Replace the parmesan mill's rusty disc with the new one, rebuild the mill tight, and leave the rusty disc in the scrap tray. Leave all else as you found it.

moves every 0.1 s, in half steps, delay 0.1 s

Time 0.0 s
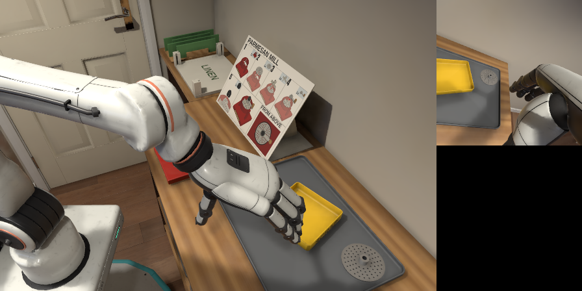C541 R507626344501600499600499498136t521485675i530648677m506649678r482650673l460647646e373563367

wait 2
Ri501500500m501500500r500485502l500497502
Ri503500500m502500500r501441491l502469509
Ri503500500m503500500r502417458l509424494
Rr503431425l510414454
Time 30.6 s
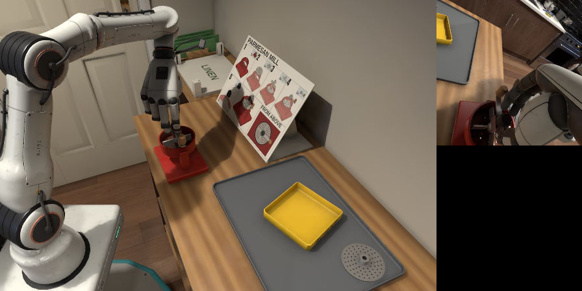C541 R459653455500600500496500400028t522541677i534590678m509590678r486557594l470555584e404572400

Rt500502500i500495500m500495500
Rt500500499i500495500m500495500
Ri500495500m500495500
Ri500498500m500499500
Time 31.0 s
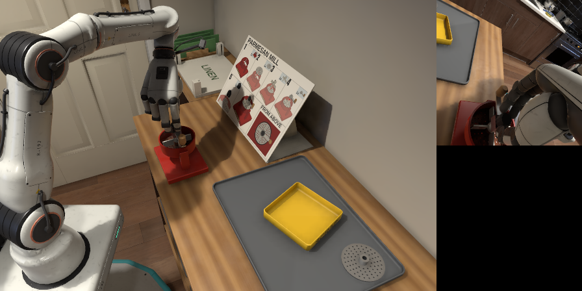C541 R459653455500600500496500400024t521540677i534585678m509586679r486557594l470555584e404572400

Rt500507499i499499499m500499499r500500499
Rt501512498i499498499m500497498r500500496l500501497
Rt501515497i499495498m500494497l501501496
Rr500500496
R500498498500484500500i499494498m499493497r500500496l501501497
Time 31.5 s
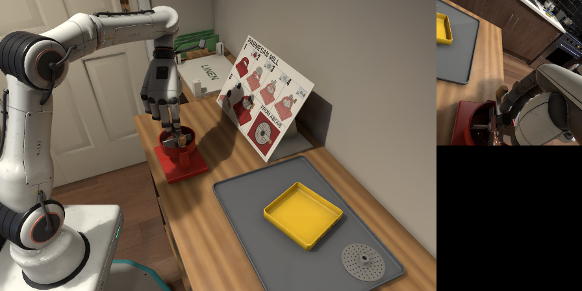C541 R459653455500600500496500400021t522543677i534586678m509586678r486557590l470556581e404572400

R500498496500448500500r500500496l501501497
R498500496500422500500r500501496l500501497
R498498496500412500500m500494498r500501496l500501497
R498498496500412498500
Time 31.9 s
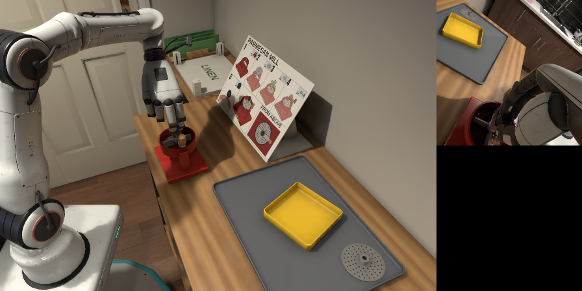C541 R459653455499600500544500410021t523543677i534585678m508585677r486558585l470558577e397567391

R498500496502410498500m500495498r499501496l500501497
R500500496502412498500
R500500496502412500500t498513496r499501497l500501497
R498500496502412500500
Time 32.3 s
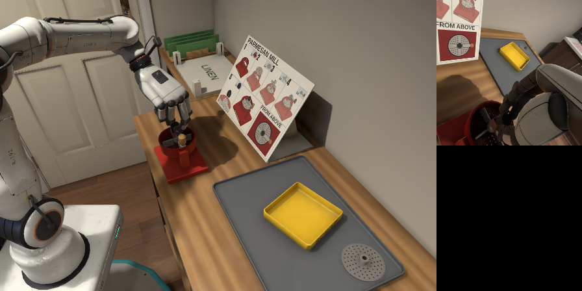C541 R459653455499600499591501458021t523543677i534585678m508585677r486559581l469559573e388562373

R499500494502412498500r500502498
R499500494502414498500
R499500494504418500500
R499502494504426500500
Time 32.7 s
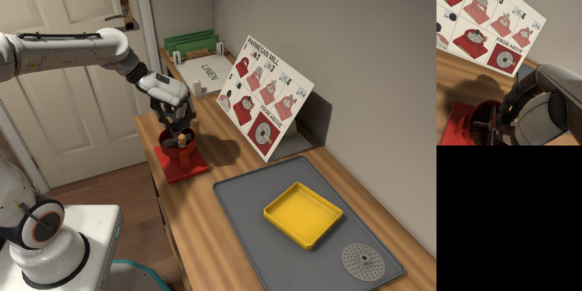C541 R459653455499600498598501520020t523544676i534586678m508585677r486560579l469559572e379562357

R499500494504438498500
R498500496504450500500
R498502496504454500500
R498502496502456500500t497511497
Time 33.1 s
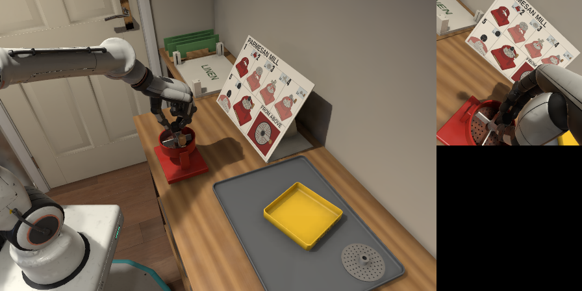C541 R459653455500600499581501559020t522544676i534586678m508586678r486560579l469559572e374563352

R498500496502456500500
R500500496502458502500
R500500496504458502500
R500500496504458502500
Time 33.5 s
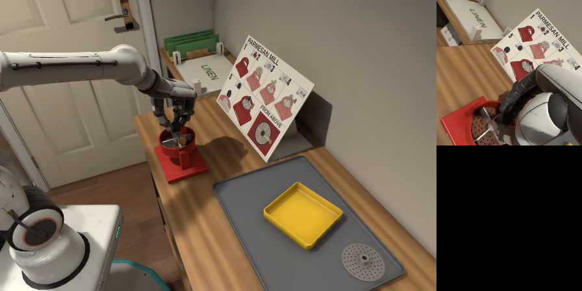C541 R459653455501600499558501582020t521544676i534586678m508586678r486560579l469559572e373563354

R498500496502458502500
R498500496502454502500
R500500496502454502500
R500500498502452502500
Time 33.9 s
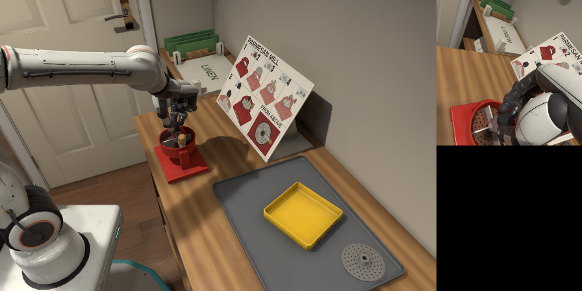C541 R459653455501600499528500596020t521544676i534586678m508587678r486560579l469559572e376562359

R500500498502444502500
R500500498502436502500
R500498498502430502500
R500498498500420504500
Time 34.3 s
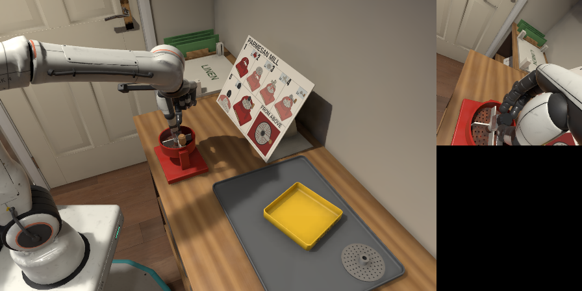C541 R459653455502600500482500598021t520544676i534586678m508587678r486560579l469559572e387562366

R500498498500414504500t500511497i499494498
R500498498500410504500
R500498500500430504500
R500500500498468504500
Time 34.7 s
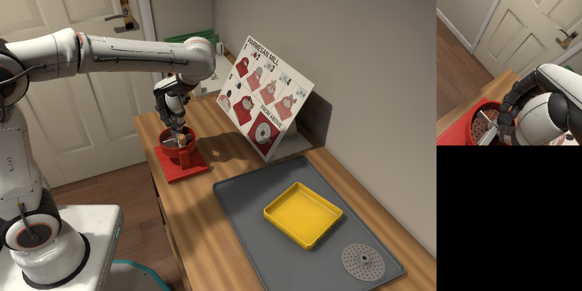C541 R459653455502600501429500570020t521544676i534585678m508586678r486560579l469559572e402565377

hold
hold
R498498498500500502500
hold
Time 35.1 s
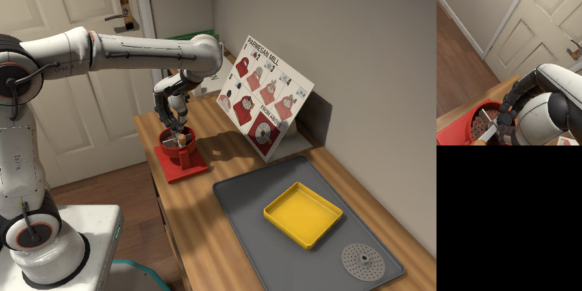C541 R459653455501600500427500568020t521544676i534585677m508586678r486560579l469559572e404565378

R498498498500502502500t500506499i499497499m500497499
R498498498500506500500t501500500i500501500m500499500
R498496498500524500500t500499500m500501500
R498494498500552500500t500499500i500502500m500502500
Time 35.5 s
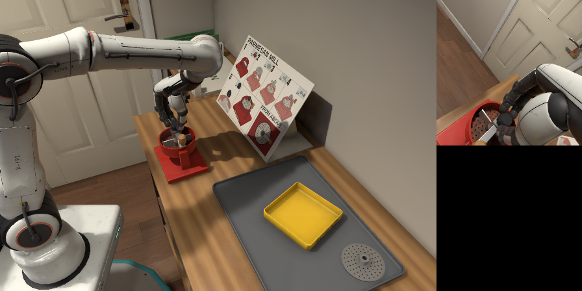C541 R459653455500600499436500577024t520542676i534587678m508587678r486560579l469559572e402565377

R498494498500574500500t500499500i500502500m500502500
R498496498500586498500t500498500i500503500m500503500
R498496496500584496500t500497500
R498496496502578496500t501499500i500503500m500504500r500499502l501498503
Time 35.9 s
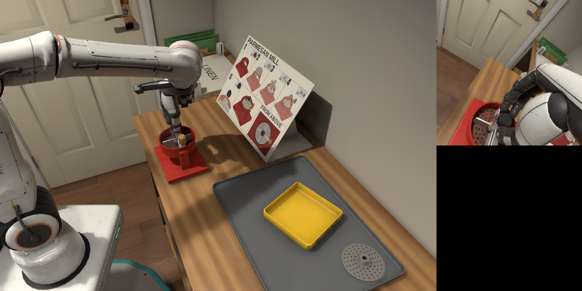C541 R459653455499600498485502599029t520540676i534590678m508590678r486560579l469559572e387562367

R498496498502570496500i500503500r500499505l500498505
R500498498500560496500r500496507l501497508
R500498498500552496500r500498508l501498507
R500498498500548496500r500500506l500500504
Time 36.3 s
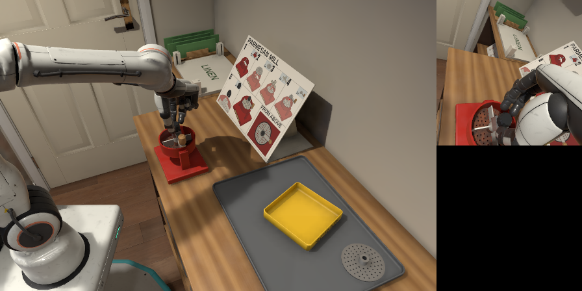C541 R459653455499600499531501595031t521540676i534593678m508593678r486557587l470556580e377562359

R498498498500548496500r500501505l500500502
R498498498500544496500r500500503l500500503
R498498498500542498500r500500503l501500502
R500496498500542498500r500499502l501500502
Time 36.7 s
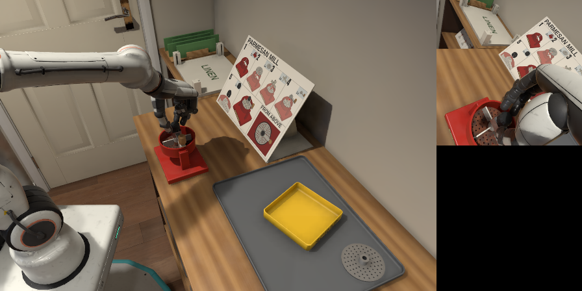C541 R458653455499600500564501577032t521540676i534593678m508593678r486558593l470556584e373563354

R500496498498542498500
R500498498498544498500
R502498500498546498500
R500498498498546498500
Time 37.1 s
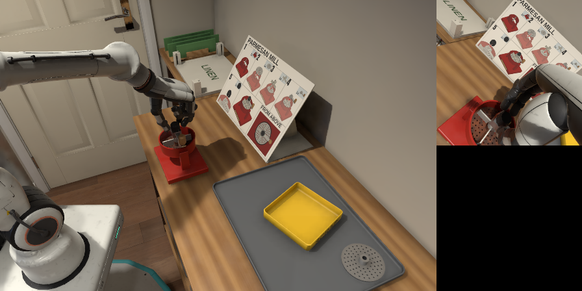C541 R458653455499600500584501555032t521540676i534593678m508593678r486557594l470556584e374563352

R500498498498548498500
R500498498498562498500
R502498500498572498500
R502498500496582498500
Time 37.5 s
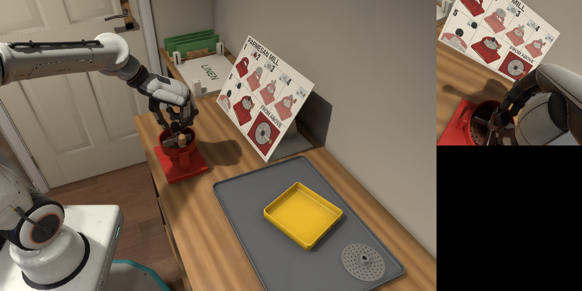C541 R459652455500600501599500513032t521540676i534593678m508593678r486557594l470556584e379562356

R500498500496586500500
R500500500496588500500
R500500500496588502500
R500500500498590502500
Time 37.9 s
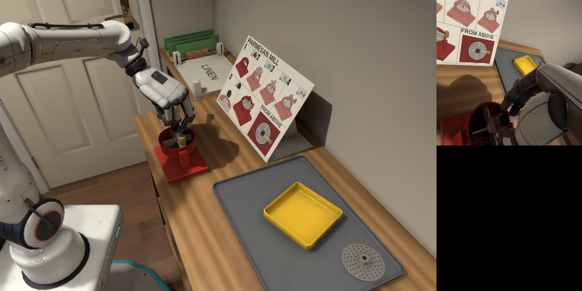C541 R459652455501600501586500449032t521540676i534593678m508593678r486557594l470556584e388563374

R498500500498588502500
R498502500498588502500
R500504500498590502500
R502504500498590504500
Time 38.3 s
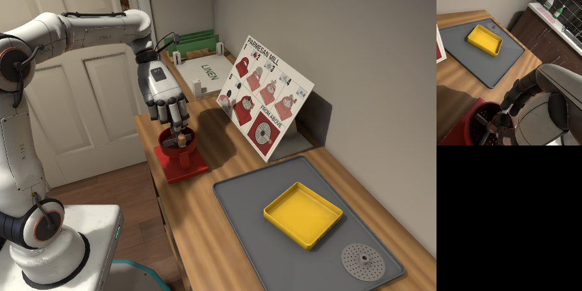C541 R459652455501600501537500407032t521540676i534593678m508593678r486557594l470556584e397567392

R500504500498586504500
R500504498498556502500
R500502498500520502500
R498500498
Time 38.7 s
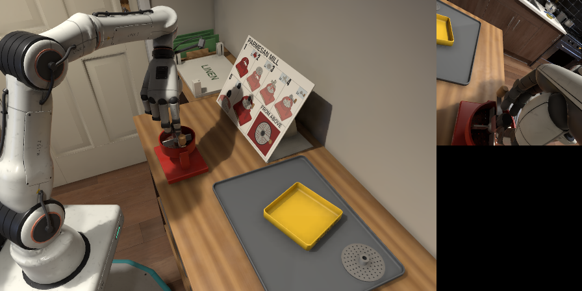C541 R459653455501600500496500400032t521540676i534593678m508593678r486557594l470556584e404572400

hold
hold
hold
Rt500504500i499496500m500495500
hold
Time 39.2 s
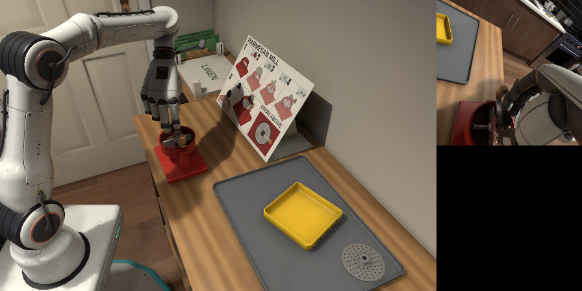C541 R459653455500600500496500400030t521541676i534592678m508592678r486557594l470556584e404572400

Rt500504500i500496500m500495499
Rt500499500i500496500m501494500
Ri500496500
Ri500496500m500501500
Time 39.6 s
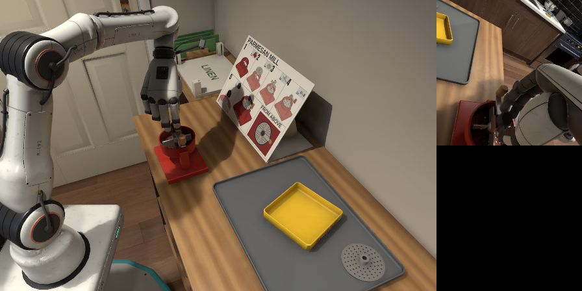C541 R459653455500600500496500400024t521541677i534586678m509586679r486557594l470556584e404572400

Rt500502500i500501500m500498499
Rt501507498i500499499m499496498r500501498l500500499
Rt501510498i499497499m500494498r500500496l501500496
Ri499496499r500500496
R500498498500484500500r500500496l501501496
R500498496500448500500r500500496l501501496
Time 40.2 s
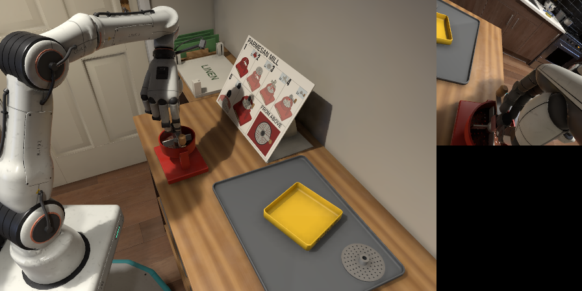C541 R459653455500600500497500400022t522543676i533586678m509586678r486557590l470556581e404571399

R500498496500420500500t500508498m499494498r500500496
R498498496502412498500r500501496l500501497
R498498496502410498500t500510498i500496499r499501496l500501497
R498498496502412500500t500512497r499501496l500501497
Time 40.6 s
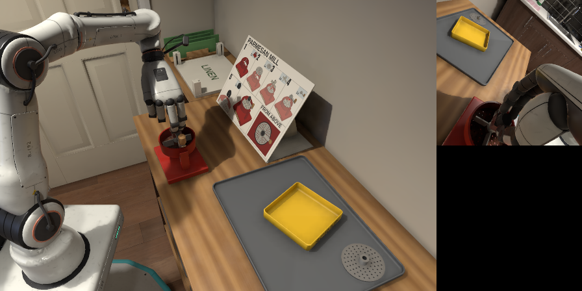C541 R459653455499600500552500414021t522542677i533586678m508585678r487557585l470558576e394565387

R500500496500410500500i499496499m500495498r499501496l500501497
R498500496502412498500t499512497
R498500496502412498500r500502498l500501498
R498500496502412498500r500502499
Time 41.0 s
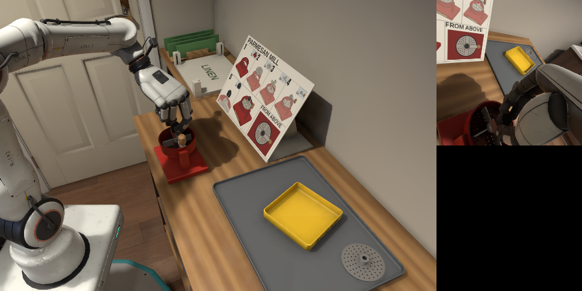C541 R459653455499600499594501466021t522543676i533586678m508585678r486558581l469559573e385562368

R498500496504416500500
R499500494504418500500t498512497r499502499
R499502494504426500500
R498502496504438500500
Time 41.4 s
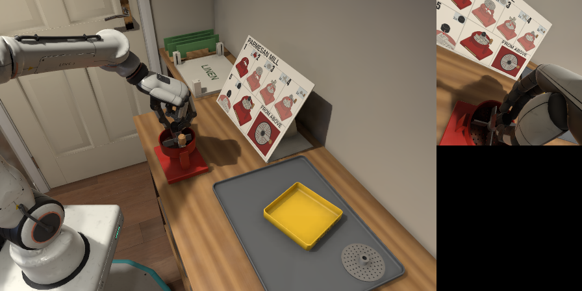C541 R459653455499600498596501528020t522544676i533586678m508585678r486561579l469559572e378563354

R498500496504450500500
R499500494504454500500
R499502494502456500500
R498502496502458500500
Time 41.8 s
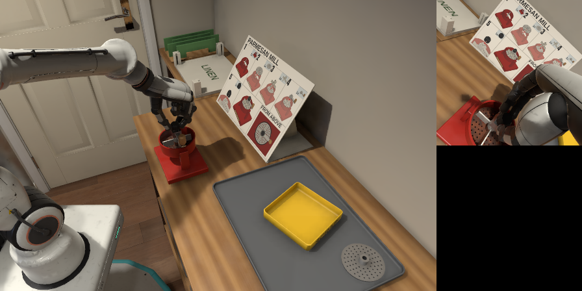C541 R459653455500600499578501563020t521544676i533587678m508586678r485561579l469559572e374563352

R498502496502460502500
R498502496502458502500
R498500496502458502500t498509497i499494498m500492497
R498500496504458502500
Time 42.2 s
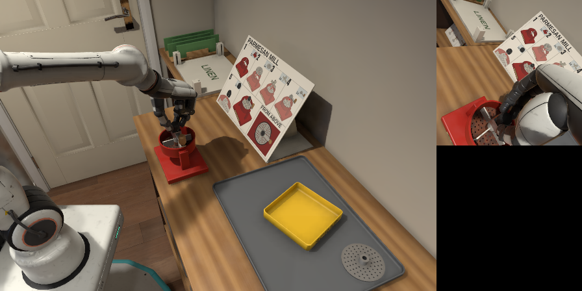C541 R459653455501600499551500586020t521544676i533587678m508586678r485561579l469559572e374563355

R500500496504456504500
R500500496502454504500
R498500498502450502500
R498498498502444502500
